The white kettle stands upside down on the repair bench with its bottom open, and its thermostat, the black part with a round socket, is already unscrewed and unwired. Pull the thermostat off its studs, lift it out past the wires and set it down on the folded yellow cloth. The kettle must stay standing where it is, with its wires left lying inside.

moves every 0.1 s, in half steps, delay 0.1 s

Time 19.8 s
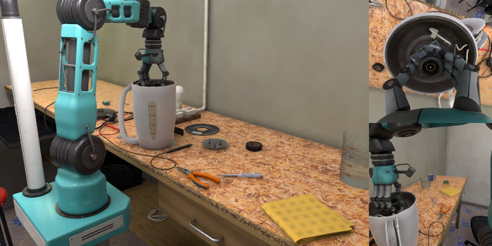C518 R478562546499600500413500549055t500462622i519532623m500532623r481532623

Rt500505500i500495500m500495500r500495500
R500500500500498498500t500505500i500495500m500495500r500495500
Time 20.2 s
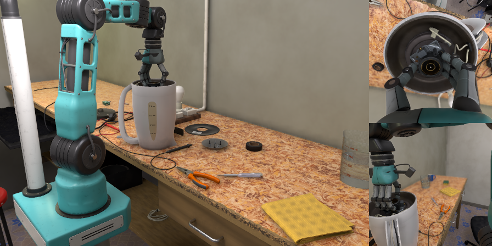C518 R478562546500600500413500549047t500467622i519527623m500528623r481528623

Rt500505500i500495500r500495500
Rt500505500i500499500r500499500
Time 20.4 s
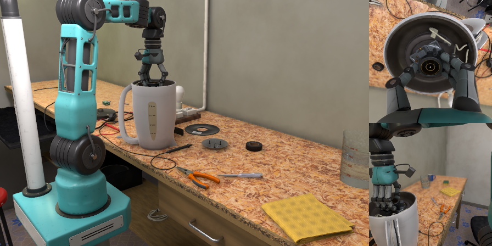C518 R478562546500600500413500549045t500469622i519525624m500528623r481527624

Rt500502500
Rt500519495i500488497m500489498r500488497
Rt500536483i500477493m500478494r500477493
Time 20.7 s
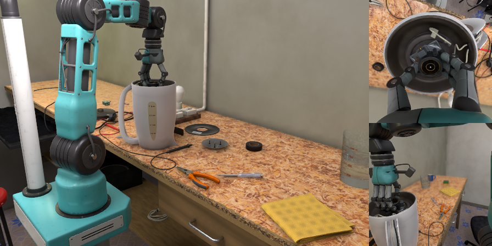C518 R478562546500600500413500549043t500471622i519526624m500529623r481527624

Rt500546469i500469487m500470489r500469488
Ri500468487r500472489
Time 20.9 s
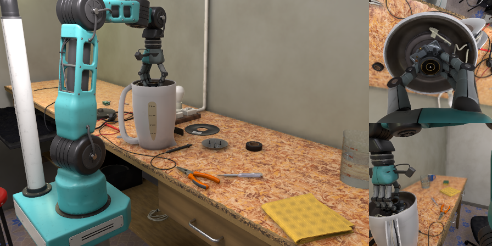C518 R478562546500600500413500549039t500473621i519526624m500527623r481525623

Rt500545469i500466486m500471489r500471489
hold
